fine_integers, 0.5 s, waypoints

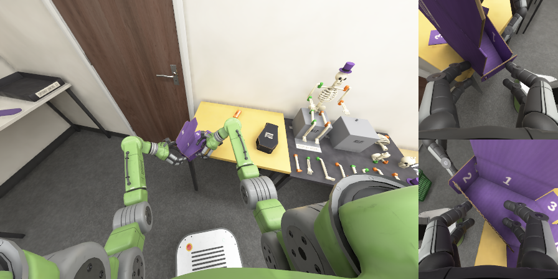R 560 -33 848, 9 64 -76, 99 -15 -1, 55, tips 18 -36 147, 18 36 146, -18 36 146, -18 -36 146. L 547 74 849, 9 -76 -64, -99 -12 0, 60, tips 18 38 146, 18 -39 147, -18 -38 147, -18 38 147. Base. Camera 104 -12 1517, 61 -10 -78, -16 -99 0
55962,-3250,84802,-19685,-16834,-7145,5548,1843,-3583,14676,1842,3565,14621,-1842,3551,14638,-1842,-3578,14630,54719,7368,84939,18164,-16121,8502,6042,1817,3784,14643,1842,-3858,14669,-1842,-3781,14672,-1842,3780,14667,0,0,0

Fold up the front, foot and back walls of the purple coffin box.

55538,-3241,83442,-19789,-16499,-6795,5410,1787,-3443,14646,1842,3598,14625,-1842,3290,14794,-1842,-3613,14634,55435,6915,84873,18174,-16067,8548,5804,1843,3714,14641,1842,-3787,14708,-1842,-3741,14623,-1842,3801,14618,3,-5,0
